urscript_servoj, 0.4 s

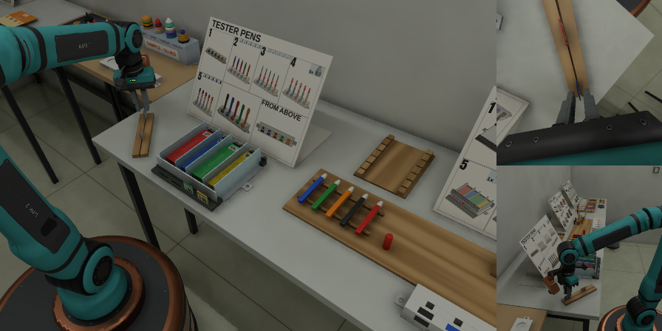R joints -39 -13 124 0 70 -23, 403 274 55, 0 0 -100, -88 47 0, 16. Base. Camera 155 -769 734, 37 63 -68, 84 -54 -5
servoj([-0.6745, -0.2305, 2.1590, 0.0003, 1.2150, -0.4055])
rq_move(218)
set_base([0.000, 0.000, 0.0000])

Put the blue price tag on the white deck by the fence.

servoj([-0.6698, -0.2250, 2.1785, 0.0041, 1.1847, -0.4166])
rq_move(255)
